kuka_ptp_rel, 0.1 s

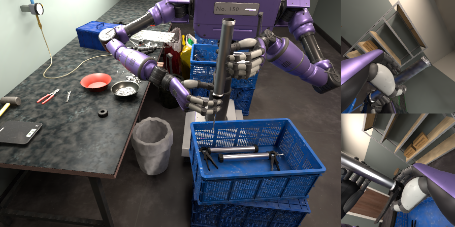R joints 56 60 -73 116 121 -3 40, 702 -106 983, -7 100 -6, 98 6 -17, 91, tips 24 29 217, 43 141 219, 9 152 218, -17 75 98, -39 73 89. L joints 55 24 -58 131 -6 -66 144, 716 -87 1202, 40 -92 -2, -92 -40 -1, 66, tips 26 -36 218, 37 -128 219, 7 -128 219, -21 -129 213, -48 -133 191. Torso joints 405. Camera 1700 -213 1635, -78 -9 -62, -12 99 0

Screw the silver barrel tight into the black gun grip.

R: PTP_REL {A1 4.76, A2 0.59, A3 -6.36, A4 1.09, A5 0.63, A6 4.12, A7 0.84}
R: GRIP(76.8)
L: PTP_REL {A1 -0.19, A2 -1.24, A3 -0.25, A4 0.23, A5 -1.56, A6 -2.72, A7 -0.21}
L: GRIP(66.4)
